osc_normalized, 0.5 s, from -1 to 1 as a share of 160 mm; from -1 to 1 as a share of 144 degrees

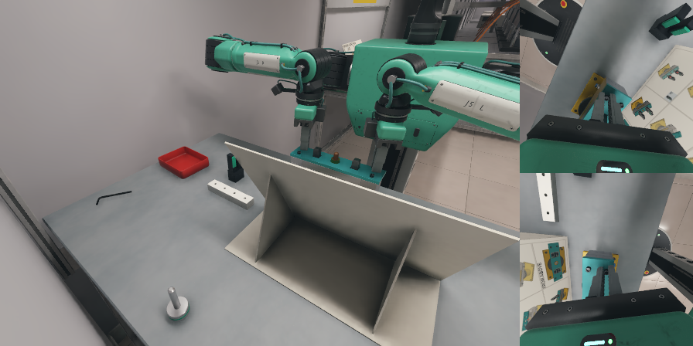R 417 -165 152, 0 -1 -100, -96 -29 0, 8. L 418 31 152, 0 0 -100, 93 38 0, 8. Base. Camera 992 121 474, -66 -51 -55, -60 80 -2

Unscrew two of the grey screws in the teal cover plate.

[0.003, -0.001, 0.000, 0.001, 0.002, 0.413, 1.00, 0.001, 0.004, 0.001, -0.001, -0.001, 0.412, 1.00, 0.000, 0.000, 0.000]
